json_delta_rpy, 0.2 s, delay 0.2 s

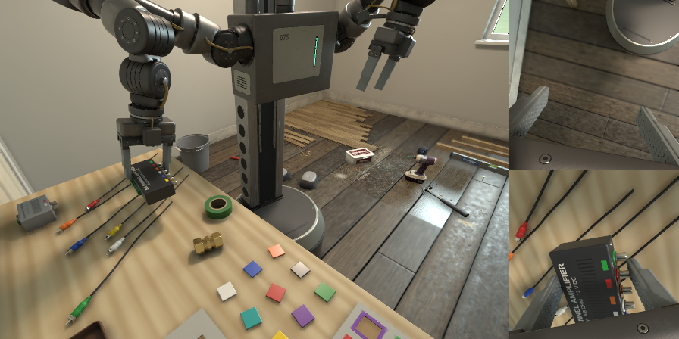R 305 -581 77, 2 -23 -97, -10 97 -23, 74. L 464 -38 221, -13 -22 -97, -23 96 -18, 102. Camera 867 -621 389, -73 43 -53, 52 85 -3

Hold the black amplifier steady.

{"right": {"position": {"x": 28.6, "y": 24.6, "z": 10.0}, "rotation": {"roll": 0.1, "pitch": 0.1, "yaw": 11.2}, "grip": 0.59}, "left": {"position": {"x": 4.7, "y": -23.1, "z": -9.8}, "rotation": {"roll": -7.3, "pitch": 6.0, "yaw": 7.3}, "grip": 0.87}}
